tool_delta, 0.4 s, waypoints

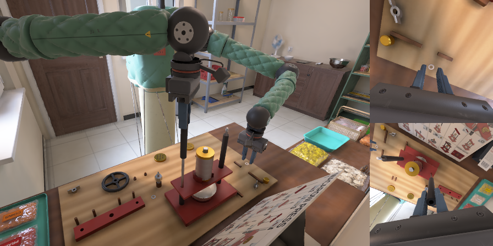R 6 229 420, 0 100 -1, -27 -1 -96, 18. L 296 533 643, 0 100 0, -72 0 70, 26. Base. Camera 571, 1 49 87, 100 -3 0

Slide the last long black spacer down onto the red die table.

R500500584500500500482 L500500500500500500500 B500500500
